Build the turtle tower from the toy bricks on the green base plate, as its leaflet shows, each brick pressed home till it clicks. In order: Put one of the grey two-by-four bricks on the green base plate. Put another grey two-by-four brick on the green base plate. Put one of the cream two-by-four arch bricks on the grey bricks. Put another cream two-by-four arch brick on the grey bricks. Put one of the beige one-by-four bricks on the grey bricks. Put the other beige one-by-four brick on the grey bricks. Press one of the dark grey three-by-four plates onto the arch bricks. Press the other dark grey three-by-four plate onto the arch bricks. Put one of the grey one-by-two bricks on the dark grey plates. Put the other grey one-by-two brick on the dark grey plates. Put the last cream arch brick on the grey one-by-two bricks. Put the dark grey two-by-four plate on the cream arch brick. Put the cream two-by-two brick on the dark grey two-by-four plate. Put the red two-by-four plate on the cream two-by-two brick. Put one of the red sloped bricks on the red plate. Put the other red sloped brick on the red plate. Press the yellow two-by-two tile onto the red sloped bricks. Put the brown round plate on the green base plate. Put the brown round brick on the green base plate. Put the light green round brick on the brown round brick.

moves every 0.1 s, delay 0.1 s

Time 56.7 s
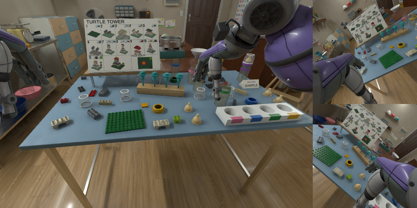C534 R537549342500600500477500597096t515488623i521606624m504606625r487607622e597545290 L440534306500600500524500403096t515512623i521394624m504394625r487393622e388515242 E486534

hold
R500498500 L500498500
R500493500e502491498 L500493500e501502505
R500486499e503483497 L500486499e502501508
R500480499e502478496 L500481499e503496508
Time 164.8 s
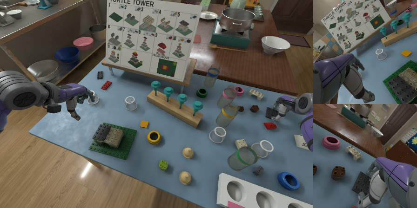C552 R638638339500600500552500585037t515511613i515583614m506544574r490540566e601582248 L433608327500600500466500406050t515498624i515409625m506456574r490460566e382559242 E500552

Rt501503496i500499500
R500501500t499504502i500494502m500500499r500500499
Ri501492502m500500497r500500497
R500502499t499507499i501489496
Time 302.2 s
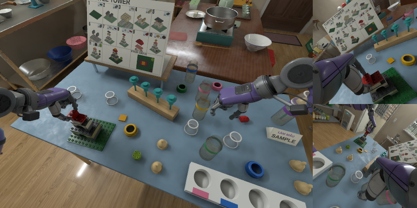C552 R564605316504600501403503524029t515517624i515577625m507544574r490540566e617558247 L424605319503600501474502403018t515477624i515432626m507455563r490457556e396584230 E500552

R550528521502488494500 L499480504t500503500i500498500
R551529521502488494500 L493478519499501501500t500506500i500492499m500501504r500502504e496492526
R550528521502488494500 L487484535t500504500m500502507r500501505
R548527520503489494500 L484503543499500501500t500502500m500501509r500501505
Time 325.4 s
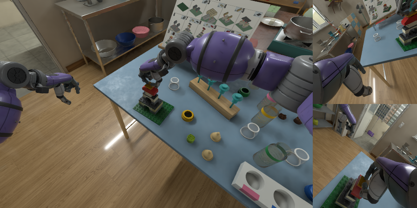C552 R494604353500600500419500559003t518534606i519559608m506544574r490540566e574549295 L416609342501600500473500404027t514482624i515424625m507457574r490459566e399582249 E500552

R501507499i499501500
R501509499
R501512499499500499500t500500501
R502513499i499501501
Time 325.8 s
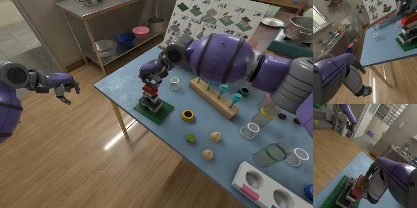C552 R494605353499600501419499559002t517534605i518559606m506544574r490540566e574550295 L416609342501600500473500404027t514482624i515424625m507457574r490459566e399582249 E500552

R502514498i499501502
R503516498
Ri499501503
R503514498t500499503
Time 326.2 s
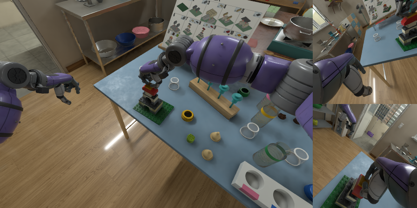C552 R494605353499600501419498559002t517535605i518559606m506544574r490540566e574550295 L416609342501600500473500404027t514482624i515424625m507457574r490459566e399582250 E500552

R501507499i499501504
R500499500e499494502
R500491500t500499503
R500485500i499502503
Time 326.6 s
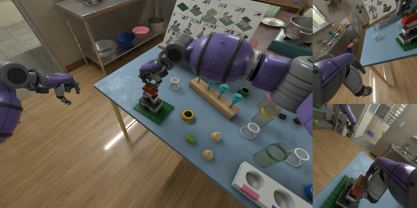C552 R494604352500600500419500559003t517534608i518560610m506544574r490540566e574548295 L416609342501600500473500404027t514482624i515424625m507457574r490459566e399582249 E500552

R500487500t500500499i500500499
hold
Ri500499498
hold
R502499500t500497499i500502499
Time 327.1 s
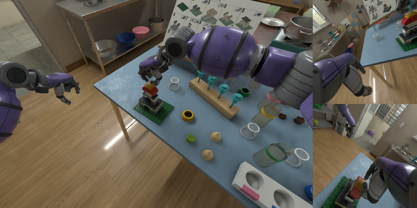C552 R494600353500600500419500559003t517534607i518560608m506544574r490540566e574546296 L416608342501600500473500404027t514482624i515424625m507457574r490459566e399582249 E500552

R510494499500503500500t500492499i499508499
R522490498500506500500t500489500i499511499
R538490496500510501500
R552493494499512501500i499505500e542493480
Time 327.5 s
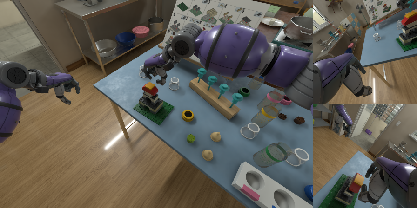C552 R503597352500600500424500565017t517524606i517570607m506544574r490540566e582545293 L416609342501600500473500404027t514482624i515424625m507457574r490459566e399582249 E500552

R562496493499514500500e546493474
R563498493499515500500e544494471
R563501493499515501500t499499500e540496469
R564501494499516501500e537494467
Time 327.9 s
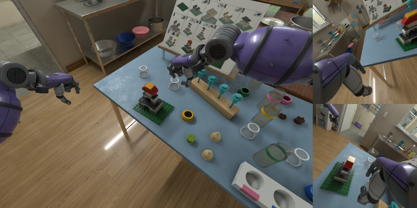C552 R533596348498600499442499582020t517523607i517571607m506544574r490540566e601542280 L416608342501600500473500404027t514482624i515424625m507457574r490459566e399582249 E500552

R564500494499516501500
R564500493499515500500
R564501493499515500500
R564501493499515501500
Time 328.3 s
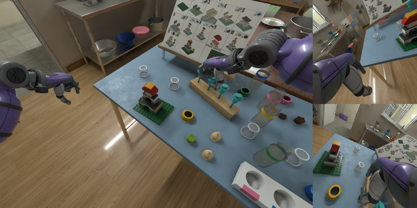C552 R560596345497600499462500593021t516522607i517571607m506544574r490540566e614540265 L416608342501600500473500404027t514482624i515424625m507457574r490459566e399582249 E500552

R565500494499516501500
R564500494499515500500
R565500493500515500500
R565500493500516501500
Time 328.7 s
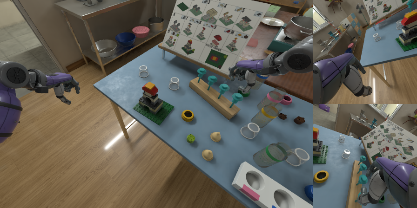C552 R584596343496600499481500598021t516522607i517571607m506544574r490540566e621538252 L416608342501600500473500404027t514482624i515424625m507457574r490459566e399582249 E500552

R562500493500515501500
R564500494500515500500
R565501493500516500500
R563500494500515501500
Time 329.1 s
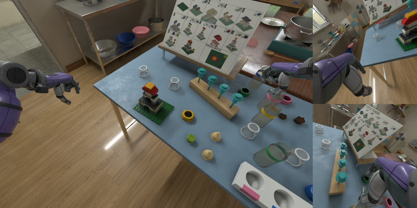C552 R611596340494600500504500600021t516522607i517571607m506544574r490540566e624536242 L416608342501600500473500404027t514482624i515424625m507457574r490459566e399582249 E500552

R563501493500515501500
R563504494500515500500e501496494
R560513494500516500500e500499501
R555525494500516500500
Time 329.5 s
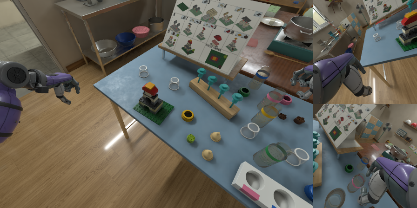C552 R637598337493600502526500597021t516522607i517571607m506544574r490540566e625535240 L416609342501600500473500404027t514482624i515424625m507457574r490459566e399582249 E500552

R539542496500515500500
R523553498501515500500
R510557499501514500500
R502555499500513500500
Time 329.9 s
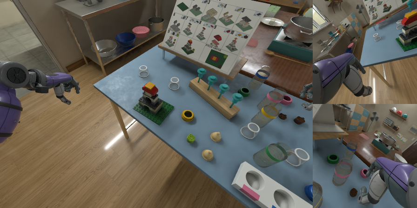C552 R649621335493600504548500588021t516522607i517571607m506544574r490540566e623541246 L416608342501600500473500404027t514482624i515424625m507457574r490459566e399582249 E500552

R499542500500510500500
R498529500500507500500
R499515500
hold
